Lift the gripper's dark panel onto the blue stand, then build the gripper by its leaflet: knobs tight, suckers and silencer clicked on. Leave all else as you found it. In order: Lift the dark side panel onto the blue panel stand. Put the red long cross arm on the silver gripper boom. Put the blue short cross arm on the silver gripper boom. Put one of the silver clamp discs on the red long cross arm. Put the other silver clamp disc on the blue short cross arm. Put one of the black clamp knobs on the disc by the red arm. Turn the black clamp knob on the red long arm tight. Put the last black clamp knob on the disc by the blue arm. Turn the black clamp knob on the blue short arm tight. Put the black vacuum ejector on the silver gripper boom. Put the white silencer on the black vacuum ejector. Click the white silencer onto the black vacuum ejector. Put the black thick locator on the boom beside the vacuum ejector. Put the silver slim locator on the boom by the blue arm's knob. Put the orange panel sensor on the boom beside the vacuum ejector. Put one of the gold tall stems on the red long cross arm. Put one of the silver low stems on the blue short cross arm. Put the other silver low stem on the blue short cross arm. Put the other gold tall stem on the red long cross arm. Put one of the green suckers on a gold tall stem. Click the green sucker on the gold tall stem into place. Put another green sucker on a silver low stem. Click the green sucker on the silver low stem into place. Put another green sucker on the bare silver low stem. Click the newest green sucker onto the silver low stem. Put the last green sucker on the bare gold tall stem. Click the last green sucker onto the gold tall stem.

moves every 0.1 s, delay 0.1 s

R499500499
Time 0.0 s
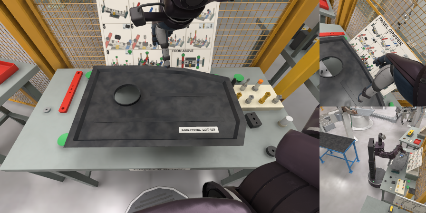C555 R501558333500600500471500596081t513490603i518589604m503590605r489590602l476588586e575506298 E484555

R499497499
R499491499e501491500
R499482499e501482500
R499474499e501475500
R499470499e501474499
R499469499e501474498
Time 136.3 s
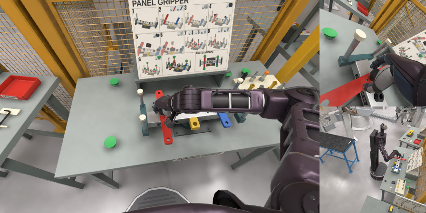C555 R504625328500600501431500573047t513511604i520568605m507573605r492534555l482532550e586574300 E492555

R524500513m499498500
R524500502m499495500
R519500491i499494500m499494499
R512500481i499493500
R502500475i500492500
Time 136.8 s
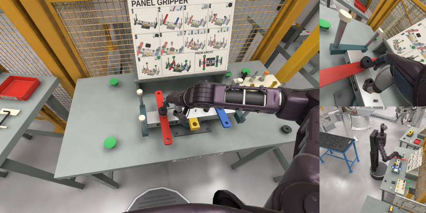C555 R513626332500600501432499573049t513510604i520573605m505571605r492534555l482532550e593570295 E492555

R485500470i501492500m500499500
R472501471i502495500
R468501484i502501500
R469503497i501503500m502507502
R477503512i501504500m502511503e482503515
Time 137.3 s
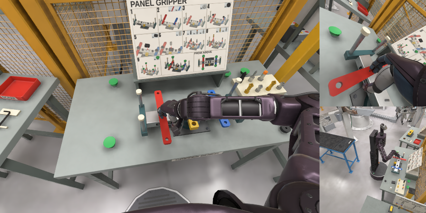C555 R506625322500600501432499573038t513511604i519563605m504559603r492534555l482532550e590574296 E492555

R487503520i500504500m502514503e488497512
R501502526m501512502
R512501526m500509501
R522500523
R525499515m498499500
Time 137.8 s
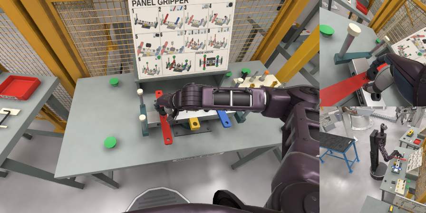C555 R505626330500600500431500573049t513511604i520570605m507574606r492534555l482532550e587573299 E492555

R525500503m499495499
R520500490i499494500m499494499
R512500480i500495500
R501500474i500495500
R485500469
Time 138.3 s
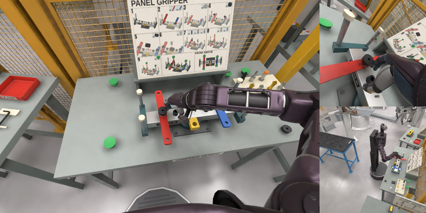C555 R515626329500600501432499573046t513510604i519569605m505569605r492534555l482532550e594570293 E492555

R472500470
R466500483i502502500
R468503498i501502500e476508519
R476503513i500503500m502509502
R486503522m501512503
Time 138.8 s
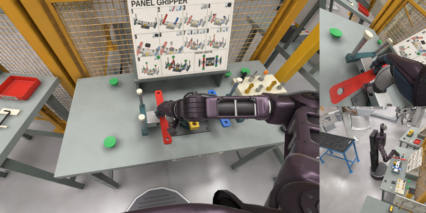C555 R504625322500600501432499573040t513511604i520566605m505561603r492534555l482532550e588575298 E492555

R500501527m500508501
R508499527m499507501
R505499519
R497499511m499498500
Rm500496499
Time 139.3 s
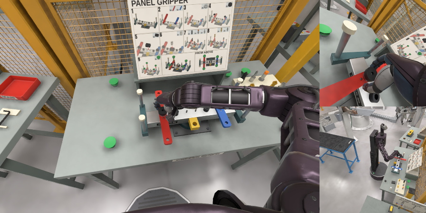C555 R504626332500600500432500573047t513511604i520568605m506573606r492534555l482532550e585573300 E492555

hold
hold
Rm500499500
R499500499500499500500
R499501499500486499500
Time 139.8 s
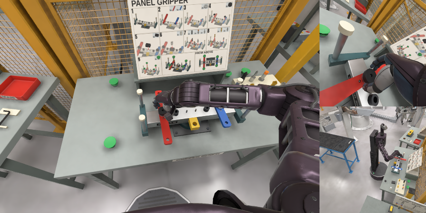C555 R503626333500600501432500573045t513510604i520568605m506569605r492534555l482532550e584573301 E492555

R499502498500467499500
R500501499500455500500
R500500500500453500500e496474510
R499499501500453500500
R499499500500453500500
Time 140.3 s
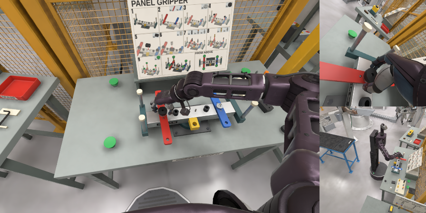C555 R503627332501600500405501530045t513510604i519568605m506569605r492534555l482532550e585566303 E492555

R498498499500460501500
R498498498500477501500
hold
hold
R500500499500500500500
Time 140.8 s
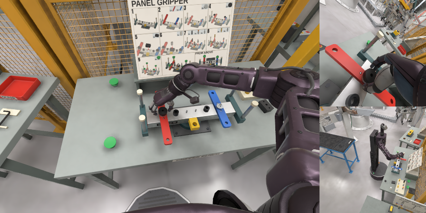C555 R503627332500600501402500478045t513510604i520568605m506569605r492534555l482532550e580566306 E492555

hold
hold
R499500499500481499500t500505500i500495500m500496500
R499500499500461499500m500495500
R498499499500449500500i500495500m500495500e464503518
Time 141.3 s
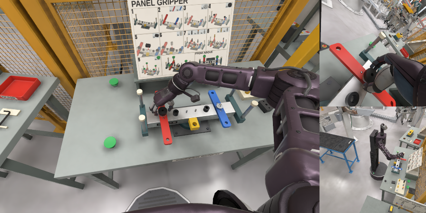C555 R503627332500600501407501464041t513513604i520566605m506567605r492534555l482532550e578566307 E492555

R498499499500452500500t500504500i500496500m500495500e464493518
R499499499500468500500i500496500m500495500
Rt499500500i500496500m500495500
R500499498500497499500t499498500i500501500m500495500
Rt500512498i500495499m500495498
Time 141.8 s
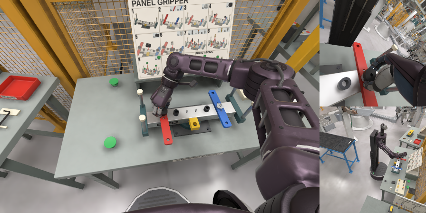C555 R503627332499600500438500421033t513515604i520561605m505560605r492534555l482532550e566566313 E492555

Rt502527493i499489497m499490496r500500498l500501498
Rt503535487i498483495m499484493l501500498
Rr500500498l501500498
R499499499t503534487i498482495m500482493r500500498l501500498
Rt503533487r500500498
Rr500500498l500500498
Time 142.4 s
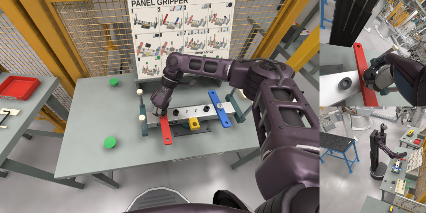C555 R503627332500600500439500421029t513518604i519560605m505559605r492534552l483533547e565566313 E492555

hold
R499499499500507500500r499500498l500500498e504494500
R499500500500519500500
R499499500500528500500r500500498
R498499501500532501500
R498500502500534501500e523495490
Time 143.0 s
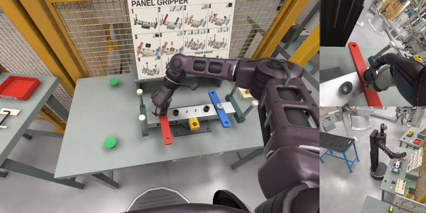C555 R503627332501600500424501435029t511518604i520559605m507560605r492534549l482533544e569564312 E492555

R498500502501534500500t507534487m498481492r500501499l500501499
R499499502501534500500
R499499503501534500500t509534487i498484495
R499500503500534501500e515485493
R500500502500534500500t512534486r499501499l500501499
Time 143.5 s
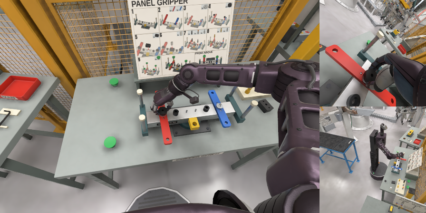C555 R503627333501600500401501485028t508518604i520558605m507559605r492535548l482534543e579561308 E492555

R500500501500534500500
R500500501500534500500t515534486
R500499501500533500500
R500499501500534500500t518533486
R500499501501528500500
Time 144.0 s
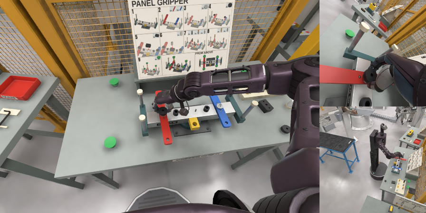C555 R503627333500600500408501539026t504519603i522557605m507558605r491536547l482535543e583557306 E492555

R500499501501517500500t521534486i496484495
hold
hold
R500499501500502500500t522534485i495484494m497482492
R500499500500504500500
